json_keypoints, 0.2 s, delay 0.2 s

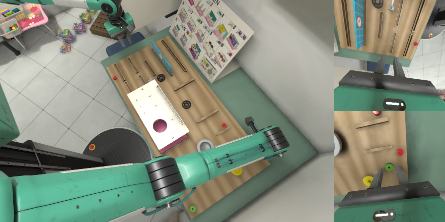R 623 -431 852, 0 0 -100, 100 -7 0, 39. L 478 260 977, 0 0 -100, -100 7 0, 23. Base. Camera 321 -348 1620, 16 32 -93, 81 -58 -6
{"right": {"points": [623.2, -431.2, 971.6, 593.3, -428.7, 851.7, 652.3, -433.1, 851.5]}, "left": {"points": [477.0, 260.2, 1096.8, 456.0, 261.9, 976.7, 499.1, 258.8, 976.9]}, "base": [0.0, 0.0, 0.000]}

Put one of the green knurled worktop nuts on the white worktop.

{"right": {"points": [623.1, -429.0, 971.6, 593.4, -426.8, 851.7, 652.5, -431.1, 851.6]}, "left": {"points": [477.3, 260.2, 1096.7, 456.3, 261.7, 976.6, 499.4, 258.7, 976.8]}, "base": [0.1, 0.1, 0.000]}
